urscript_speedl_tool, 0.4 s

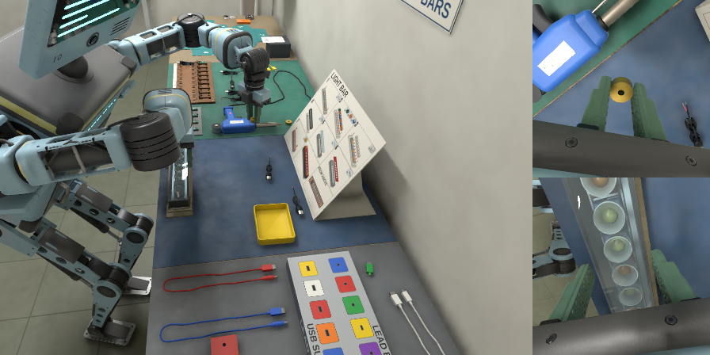R -243 716 867, 0 100 0, 99 0 16, 61. L -16 679 1088, 0 100 0, 75 0 -66, 23. Base. Camera 770, 3 66 75, 100 -4 0

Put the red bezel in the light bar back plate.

speedl(in_tool([-0.056, 0.009, -0.061, 0.00, 0.00, 0.00]), a=5) # right
rq_move(113) # right
speedl(in_tool([0.000, 0.000, 0.000, 0.00, 0.00, 0.00]), a=5) # left
rq_move(216) # left
set_base([0.000, 0.000, 0.000])
